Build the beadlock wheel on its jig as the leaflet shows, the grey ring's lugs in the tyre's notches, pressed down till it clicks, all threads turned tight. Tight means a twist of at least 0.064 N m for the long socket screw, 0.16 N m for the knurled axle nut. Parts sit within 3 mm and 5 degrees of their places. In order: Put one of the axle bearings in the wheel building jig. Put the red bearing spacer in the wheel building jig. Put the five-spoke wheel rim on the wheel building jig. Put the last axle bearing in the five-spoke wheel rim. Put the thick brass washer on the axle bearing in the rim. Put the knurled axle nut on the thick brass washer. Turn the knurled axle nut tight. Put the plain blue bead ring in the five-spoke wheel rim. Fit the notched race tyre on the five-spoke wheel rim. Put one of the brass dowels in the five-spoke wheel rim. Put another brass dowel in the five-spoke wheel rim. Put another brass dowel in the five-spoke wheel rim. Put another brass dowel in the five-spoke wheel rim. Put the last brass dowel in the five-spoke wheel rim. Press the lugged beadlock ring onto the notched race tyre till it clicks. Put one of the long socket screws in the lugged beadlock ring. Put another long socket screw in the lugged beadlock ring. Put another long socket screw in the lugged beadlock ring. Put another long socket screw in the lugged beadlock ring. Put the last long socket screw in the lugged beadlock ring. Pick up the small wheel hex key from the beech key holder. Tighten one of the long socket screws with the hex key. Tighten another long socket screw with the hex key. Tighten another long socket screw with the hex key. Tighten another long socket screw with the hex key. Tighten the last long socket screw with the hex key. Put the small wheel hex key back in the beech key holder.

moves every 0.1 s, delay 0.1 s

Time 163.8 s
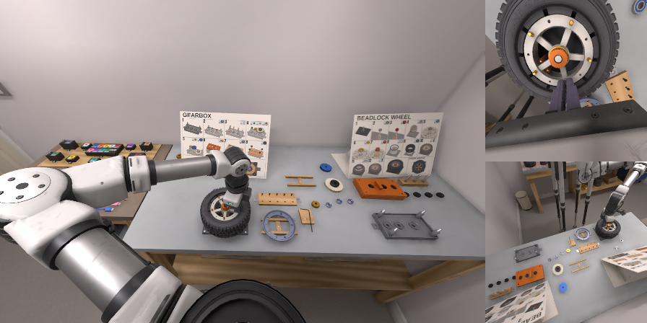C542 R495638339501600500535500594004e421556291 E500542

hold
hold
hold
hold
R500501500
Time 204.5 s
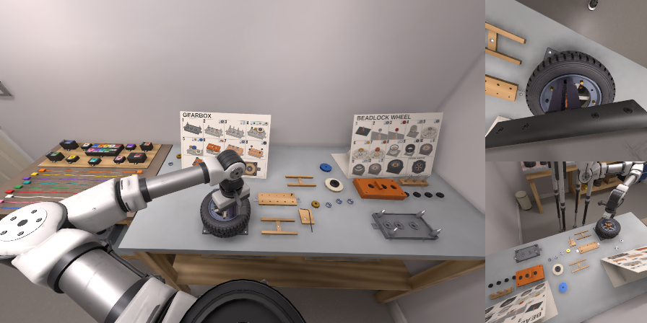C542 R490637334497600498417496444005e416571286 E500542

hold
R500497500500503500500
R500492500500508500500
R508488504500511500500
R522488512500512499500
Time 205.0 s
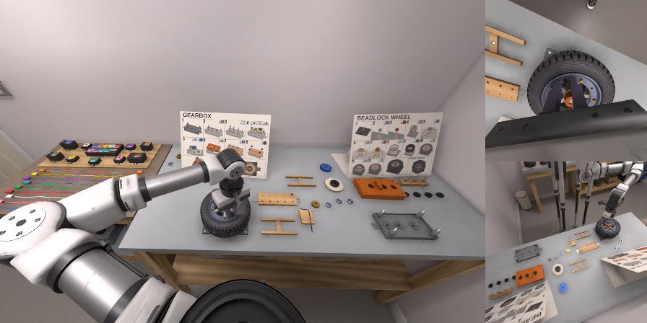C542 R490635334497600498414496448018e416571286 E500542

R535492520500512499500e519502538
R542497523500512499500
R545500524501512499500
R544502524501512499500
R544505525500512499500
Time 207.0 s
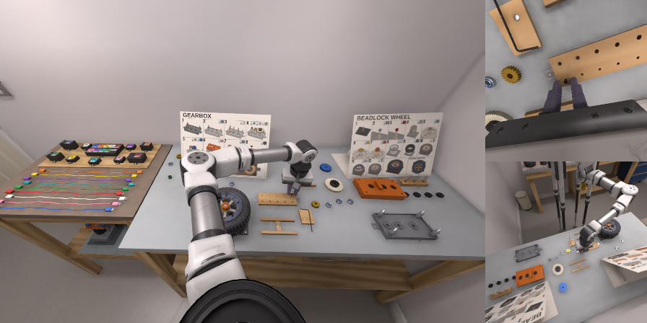C542 R553653368500600499401500513018e469583335 E500542

R500500500500500500482
hold
hold
hold
hold
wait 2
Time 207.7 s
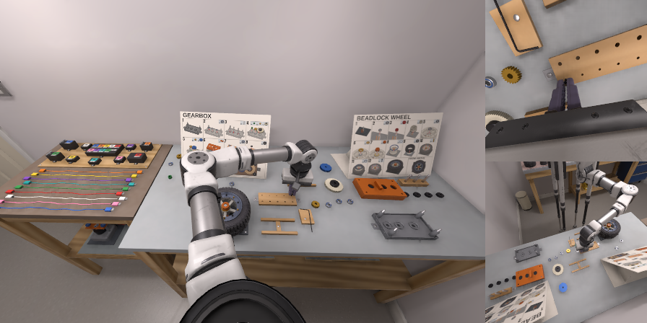C542 R553653368500600499401500513005e470583335 E500542

hold
R500494500500502500500
R500485500500505500500
R492476497500507500500
R477470489500508500500e474488490
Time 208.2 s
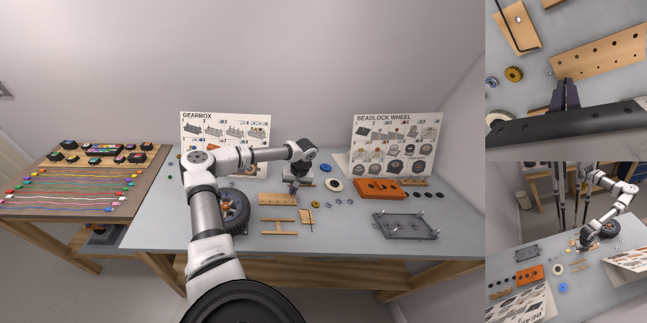C542 R553650368500600499401500517005e469581335 E500542

R466469484500508500500
R462472482500507500500
R460477481499507500500
R457482480499508500500
R454486479499508500500
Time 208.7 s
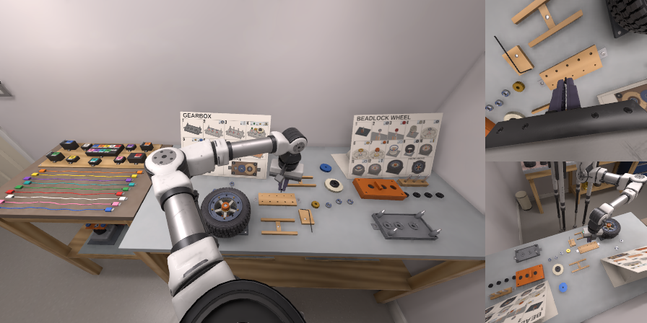C542 R536635360501600500405501530004e452574327 E500542

R454487478500508500500
R454489478500508501500
R454492478500508501500
R454496478499507500500
R453499478499507500500
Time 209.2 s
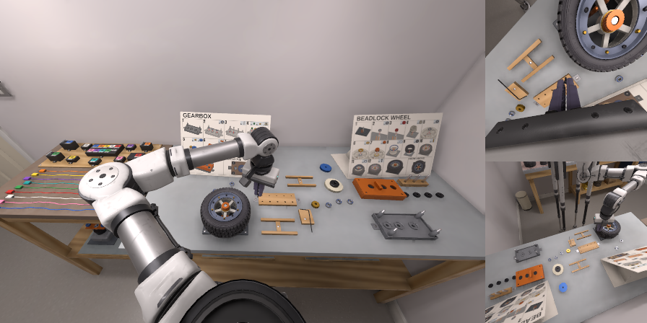C542 R511629349500600500410500545004e430571308 E500542

R453500478499508501500
R453500478500508501500
R454501478500508500500
R456503479500507500500
R467507485500505501500e488511464
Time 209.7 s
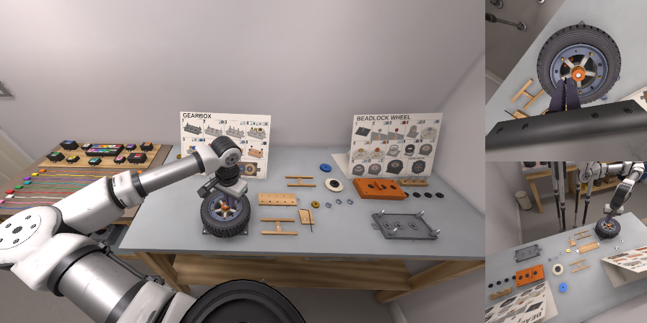C542 R486628337501600500418501557004e414573282 E500542

R484513493499503501500e494511484
R497512499
R501506501500500500500
hold
hold
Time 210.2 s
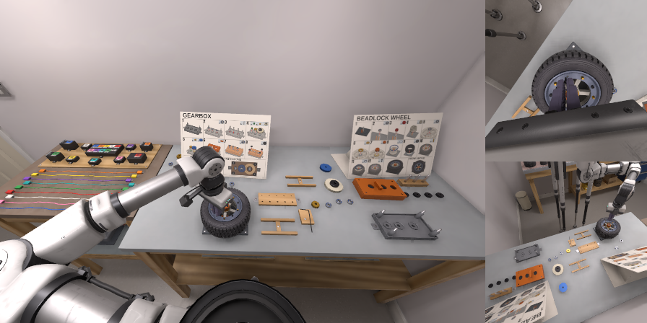C542 R477633333500600499421501561004e411577273 E500542

R500500500
R499501501
R498502502
R497503502
R498503501
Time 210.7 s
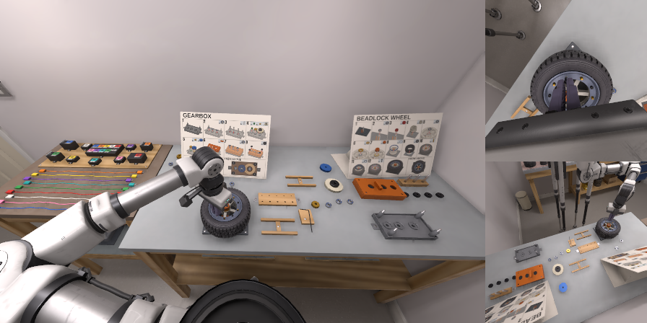C542 R477633334500600500421501561004e410577273 E500542

R500503500
R501504500
R500504500
R500503500
R500502500
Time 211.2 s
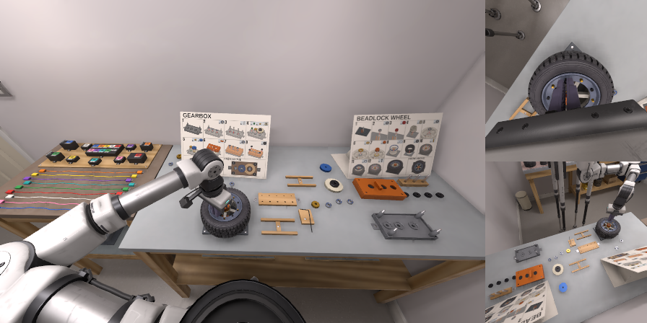C542 R477635334500600500421501561004e410578272 E500542

hold
hold
hold
R500503500
R500506500
R500505500
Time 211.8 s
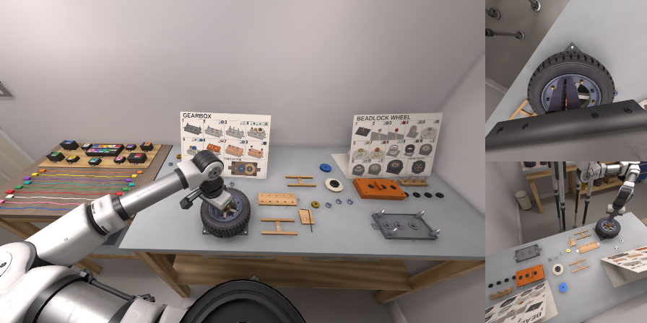C542 R477637334500600500421500561004e410579272 E500542

hold
hold
R500501500500500500513
hold
hold
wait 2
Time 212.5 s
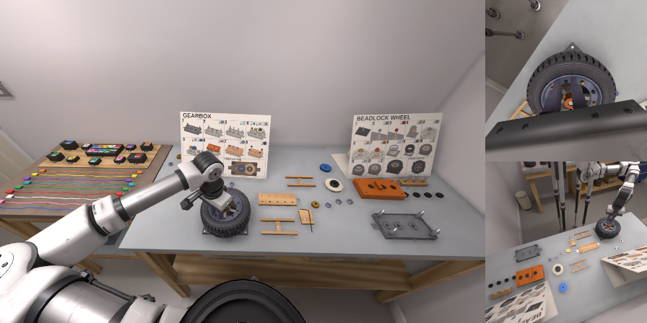C542 R477637334500600500421500561017e410579272 E500542

hold
R500497500
R500492500
R509488500497498501500
R527489501493495504500
R543492501490493507500
